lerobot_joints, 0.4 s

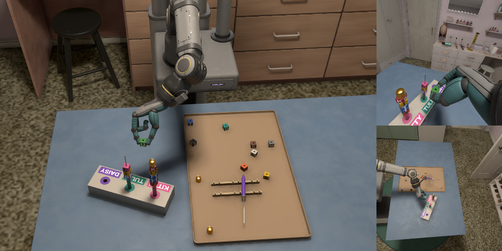R joints 5 24 4 91 122 -55 -36, 586 -138 1019, 56 -12 -82, -20 -98 0, 4, tips 13 28 104, 13 51 105, 5 38 53. Torso joints 516. Base. Camera 1356 -87 1852, -70 6 -71, 8 100 0
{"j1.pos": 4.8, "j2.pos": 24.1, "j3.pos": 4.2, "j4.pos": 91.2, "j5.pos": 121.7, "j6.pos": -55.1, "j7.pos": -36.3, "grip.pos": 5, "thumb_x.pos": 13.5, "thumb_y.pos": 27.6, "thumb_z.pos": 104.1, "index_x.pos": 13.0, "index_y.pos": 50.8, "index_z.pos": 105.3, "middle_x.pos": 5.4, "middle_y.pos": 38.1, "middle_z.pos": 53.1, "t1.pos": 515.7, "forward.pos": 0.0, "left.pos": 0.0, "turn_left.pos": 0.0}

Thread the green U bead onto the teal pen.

{"j1.pos": 8.5, "j2.pos": 35.0, "j3.pos": 3.6, "j4.pos": 72.6, "j5.pos": 125.3, "j6.pos": -58.9, "j7.pos": -43.6, "grip.pos": 0, "thumb_x.pos": 15.2, "thumb_y.pos": 39.4, "thumb_z.pos": 100.2, "index_x.pos": 15.0, "index_y.pos": 37.9, "index_z.pos": 100.4, "middle_x.pos": 5.4, "middle_y.pos": 38.2, "middle_z.pos": 52.7, "t1.pos": 515.7, "forward.pos": 0.0, "left.pos": 0.0, "turn_left.pos": 0.0}
